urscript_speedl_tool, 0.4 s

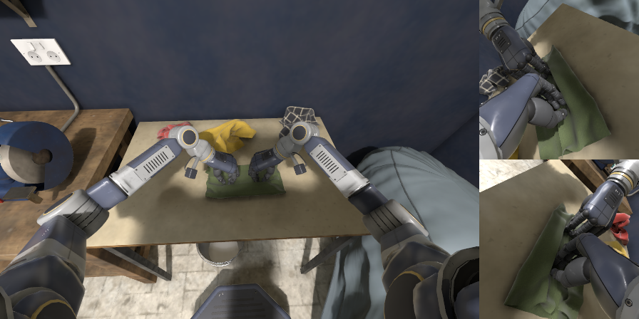R 78 585 394, 1 100 -1, -100 1 -3, 6, tips 15 36 124, 21 58 125, 4 57 126, -13 58 122, -28 60 109. L -47 585 386, 0 100 0, -100 0 -2, 6, tips 15 -37 124, 21 -57 125, 4 -57 125, -13 -58 121, -27 -60 109. Base. Head -3 50. Camera 1402, 0 77 64, 100 0 0

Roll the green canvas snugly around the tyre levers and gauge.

speedl(in_tool([-0.006, -0.005, -0.068, 0.00, 0.00, 0.00]), a=5) # right
rq_move(216) # right
set_thumb([-0.001, -0.009, 0.000]) # right
set_index([0.000, 0.011, 0.001]) # right
set_middle([0.001, 0.010, 0.001]) # right
set_ring([0.000, 0.009, 0.000]) # right
set_little([0.000, 0.008, 0.000]) # right
speedl(in_tool([-0.010, 0.004, -0.067, 0.00, 0.00, 0.00]), a=5) # left
rq_move(216) # left
set_thumb([0.000, 0.009, 0.000]) # left
set_index([0.001, -0.014, -0.002]) # left
set_middle([0.000, -0.011, 0.000]) # left
set_ring([0.000, -0.009, -0.001]) # left
set_little([-0.001, -0.009, 0.000]) # left
set_base([0.000, 0.000, 0.000])
set_head([0.00, 0.00])
